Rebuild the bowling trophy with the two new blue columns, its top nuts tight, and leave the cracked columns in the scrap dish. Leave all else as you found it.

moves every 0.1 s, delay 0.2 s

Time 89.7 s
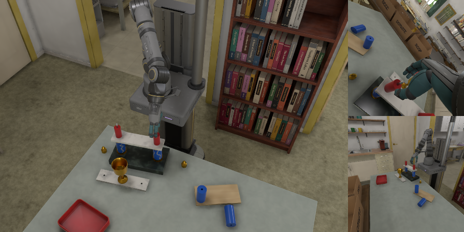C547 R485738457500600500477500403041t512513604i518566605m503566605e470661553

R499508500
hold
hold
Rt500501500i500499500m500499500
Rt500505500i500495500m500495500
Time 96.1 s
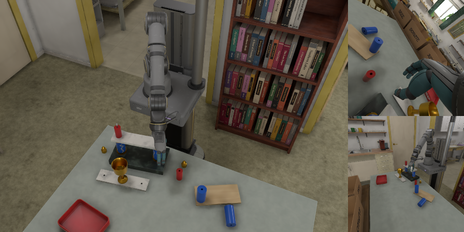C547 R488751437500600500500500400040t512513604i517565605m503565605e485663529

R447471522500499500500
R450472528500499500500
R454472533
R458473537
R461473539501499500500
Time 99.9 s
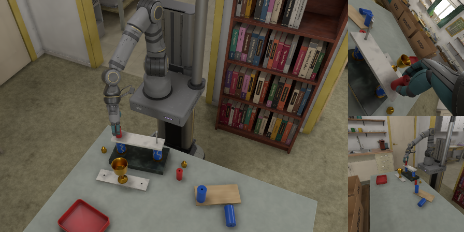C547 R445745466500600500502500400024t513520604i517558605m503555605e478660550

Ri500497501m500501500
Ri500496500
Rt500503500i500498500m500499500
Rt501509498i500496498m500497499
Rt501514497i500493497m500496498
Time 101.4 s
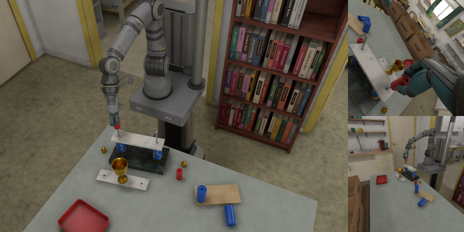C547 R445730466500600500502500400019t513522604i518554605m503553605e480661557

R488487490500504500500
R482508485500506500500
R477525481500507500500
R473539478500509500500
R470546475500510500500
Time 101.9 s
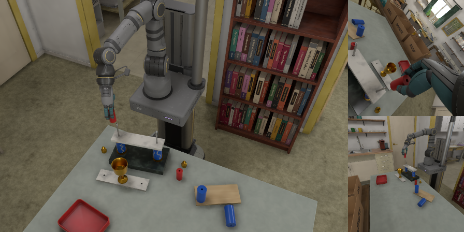C547 R442720463500600500498500400019t513522604i518554605m503553605e480660555

R469549474499511500500
R468550474499511500500
R469550475499511501500
R468549475500511501500
R469550475500510501500
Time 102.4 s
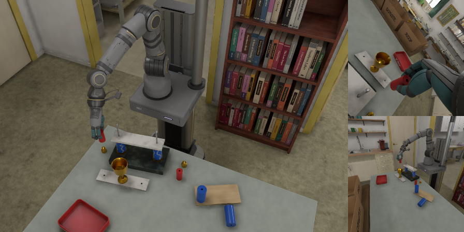C547 R429740453501600500484500401019t513522604i518554605m503553605e476662535

R469550475500510500500
R469549475499511500500
R470548475499511500500
R475543480499509501500
R483536486499506501500
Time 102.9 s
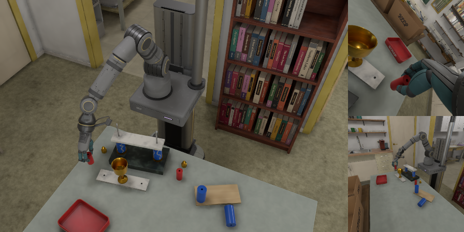C547 R416762442501600501469501405019t513522604i518554605m503553605e467672514

R491526493
R496519497
R498511499
R500506500
hold
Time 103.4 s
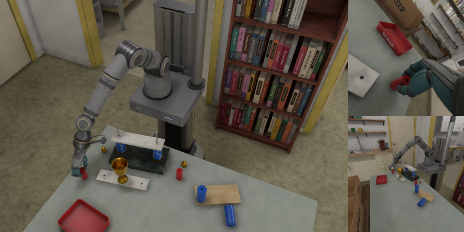C547 R409777436500600500460500408019t513522604i518554605m503553605e459681505

hold
R500499500
Rt501511498i499492498
Rt500505499i500496499m500499499
R500500500t500499500i500501500m500501500
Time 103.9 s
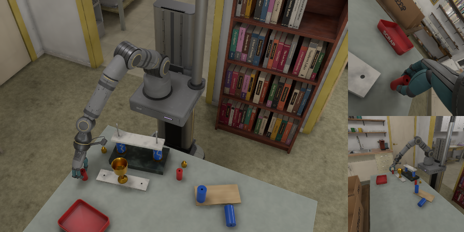C547 R409778436500600500460500408019t513522604i518554605m503553605e458682505

hold
Rt500499500i500502500m500502500
R499493500t500498500i500502500m500502500
R499485500t500496500i500504500m500504500
R501471500t500491500i500510500m500511500
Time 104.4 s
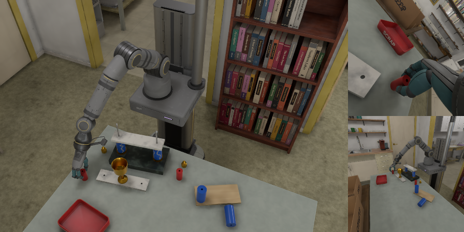C547 R409778436500600500460500408023t513520604i518556605m503555605e458682505

R504461501t500486500i500515500m500516500
R513456500500499500500t500483500i500518500m500519500
R524458500t500486500i500515500m500515500
R538466499500497500500t500492500
R549475499500496500500
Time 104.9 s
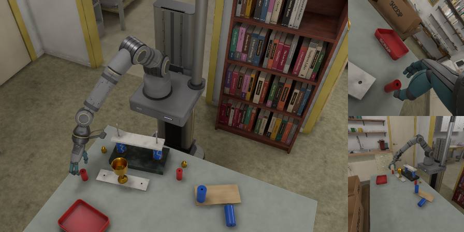C547 R410766436500600500461499408051t512507604i518571605m503571605e465677508

R556481501501495499500e531483520
R558484504501496499500e530484523
R557484511501496499500e526483529
R555484519500495500500e519482538
R550484527500495500500
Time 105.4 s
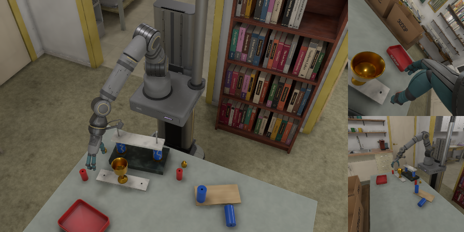C547 R431754436500600500466500406068t512499604i518580605m503580605e478668516

R546485534500495500500
R540487538501496499500
R536488540501496499500
R531492537501496500500
R525497531500497501500
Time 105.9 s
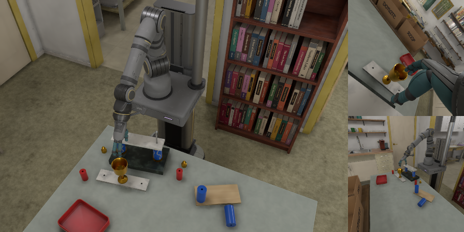C547 R454748448500600499472499404068t512499604i518580605m503580605e481661538

R518506523
R511517515500499500500
R506523508
R502524503
R500518501
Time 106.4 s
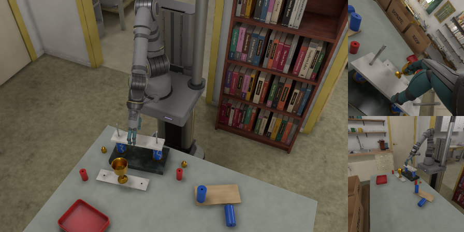C547 R464748461499600499476499403068t512499604i518580605m503580605e475661554

R499511500
hold
hold
hold
Rt500503500i500498500m500498500
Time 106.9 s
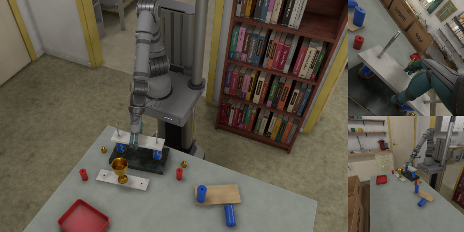C547 R465755462500600500477500403068t512499604i518580605m503580605e477660549

Rt500505500i500495500m500495500
Rt500505500
Rt500505500i500495500m500495500
Rt500505500i500495500m500495500
Rt500505500i500495500m500495500
Rt500505500i500495500m500495500
Rt501500500i500495500m500495500
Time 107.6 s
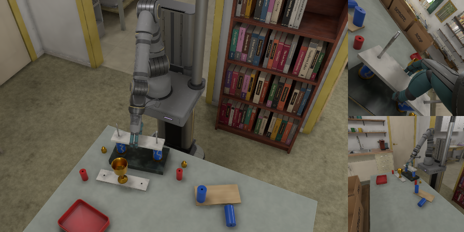C547 R465755462500600500477500403056t512505604i518573605m503573605e477660549

Rt501510500i500494500m500497500
Rt501524497i499487499m500494499
R500499500t502535492i499480497m500490498
R500493500i499480496
R499485500t503534491i499477495m501487497
R499477499
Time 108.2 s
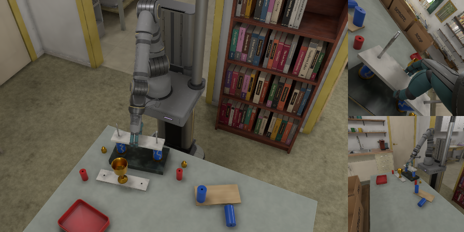C547 R465755462500600500477500403048t512509605i518570605m503570605e477660549

R499473500
R499471500
R499471500
R499471500
R500472499
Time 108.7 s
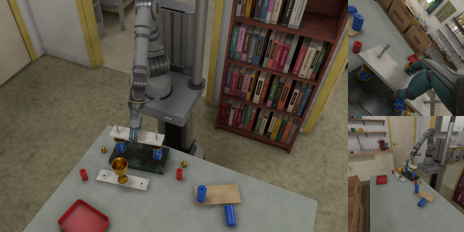C547 R465747462500600500477500403048t513509605i517569605m503570605e474661556

R500472499
R499472499
R500470499500499500500
R501469496500498500500
R503475489500496500500
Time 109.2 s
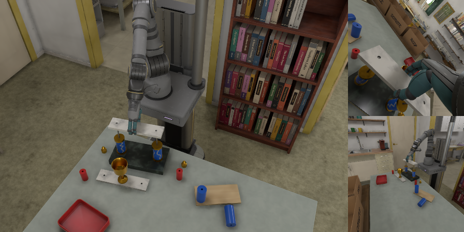C547 R465735462500600500477499403048t513509605i517569605m503570605e472662562

R504485481500493500500
R508503471500489499500
R511518464500486499500
R512527460500484500500
R512529461500485500500
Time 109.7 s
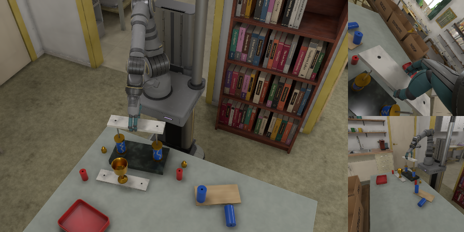C547 R467726456500600500484500401048t513509605i517569605m503570605e471662559

R511529460500485501500
R511531457499484501500
R512535452498482501500
R513539450498481500500
R514541451499481499500
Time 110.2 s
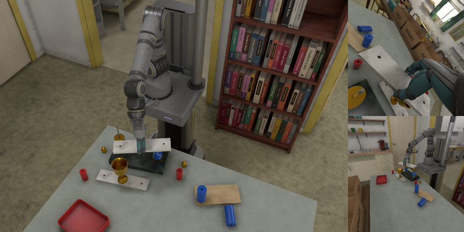C547 R473739438500600501508501400048t513509605i517569605m503570605e486662534

R514540451499481499500
R514541453500481499500t501534491i500478496
R513543455500482499500
R511547461500484499500
R508550470499487499500
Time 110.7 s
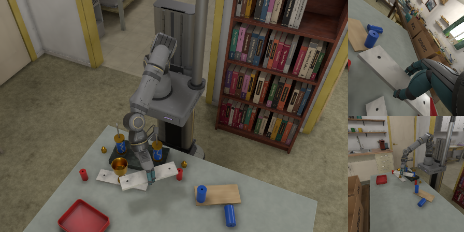C547 R479757416499600500537500407048t513509605i517569605m503570605e492676506

R505550480499490499500
R502544489499494499500
R501535495499497500500
R499524499t504534491m499487497
R499515501
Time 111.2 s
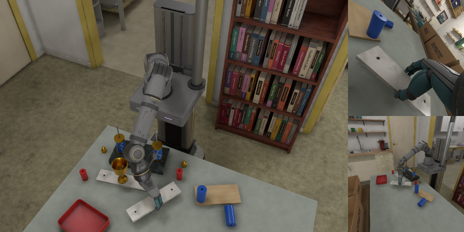C547 R483778404500600500554500416048t511509605i518569605m504570605e488695490

R499507501
hold
hold
hold
hold
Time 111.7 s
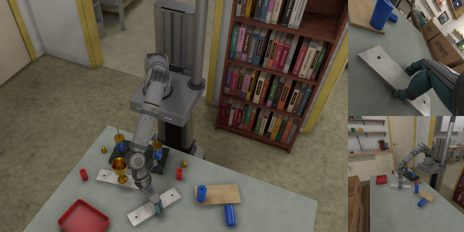C547 R483785403500600500555500416048t512509605i518569605m502570605e486699488

hold
R499498501
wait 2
R499499501t503529493i500481497m501489498
R499500501t501513499i500492500m500495500
Rt500499500i500501500m500501500
R499498501t500499500
R499490501t500499500i500502500m500502500
R498480502501500499500t500499500i500502500m500502500
R495471509501501497500t500496500i500504500m500504500
R489467519502502495500t500491500i500509500m500509500e500474514
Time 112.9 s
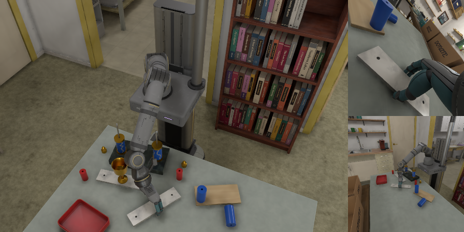C547 R483784403500600499555500416053t512506605i518572606m503572605e486698488

R483463530503504493500
R479458538505506491500t501495500i500504500m501504500
R477455543506507490500
R478454546506507489500
R484453547506507489500t500501500
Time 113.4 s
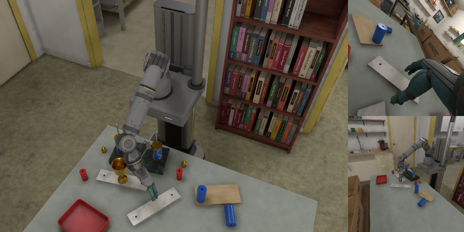C547 R478768414509600503550498414070t512498605i518580606m503580605e486686495

R490453547506507489500
R499452547506507489500
R506453547506507488500
R514453546506507488500
R518455544506506489500
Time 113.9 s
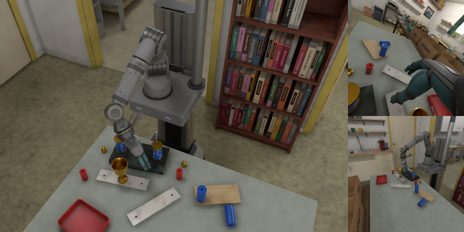C547 R474747435526596509540498408068t513499605i518580606m504580605e482670513

R521459540506506490500
R519465536505505491500
R516481528504504493500
R511498520503503495500
R506518511
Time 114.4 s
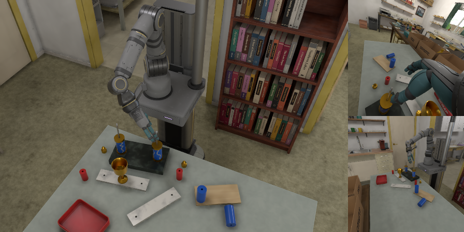C547 R482729453542590512530499405068t513499605i518580606m504580605e480661537

R502532505
R500541501
R499545500
R499545500
R499545500
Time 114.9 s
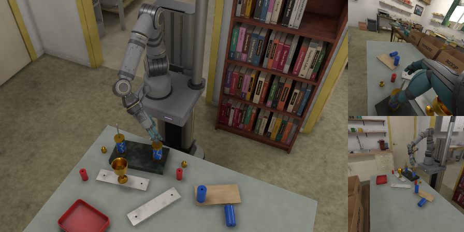C547 R485740457545588513529500404068t513499605i518580606m504580605e479661539

R499544500e508511465
R500543500
R500537500
R499529500
R499516500
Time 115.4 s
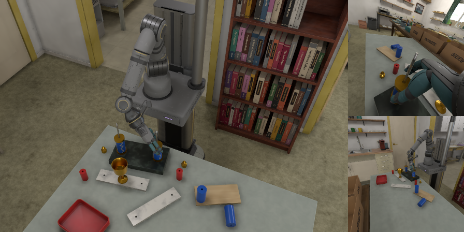C547 R485759457545588514529500404068t513499605i518580606m504580605e482664525

R499507500
hold
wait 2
Rt500504500i500496500m500495500
hold
Rm500495500
